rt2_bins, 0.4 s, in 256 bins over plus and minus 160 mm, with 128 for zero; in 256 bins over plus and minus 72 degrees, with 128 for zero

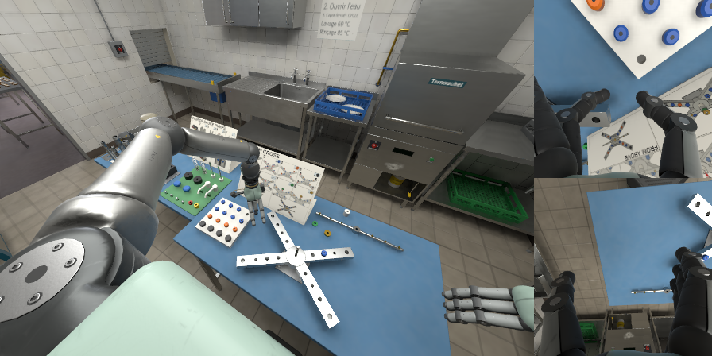R 397 -323 335, 0 0 -100, 0 100 0, 126, tips 0 -75 145, 23 74 147, 0 74 147, -23 74 147. L 546 358 95, -5 -6 -100, 70 71 -8, 34, tips 0 27 145, 23 -103 129, 0 -25 146, -23 -101 131. Base. Head 30 43. Camera 127 41 786, 63 37 -69, 50 -86 0

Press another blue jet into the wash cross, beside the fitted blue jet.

0 128 129 128 128 128 128 0 128 128 128 128 128 128 128 128 128 128 128 128 122 190 120 128 128 128 186 128 128 128 128 128 128 128 128 128 128 128 128 128 128 128 128 128
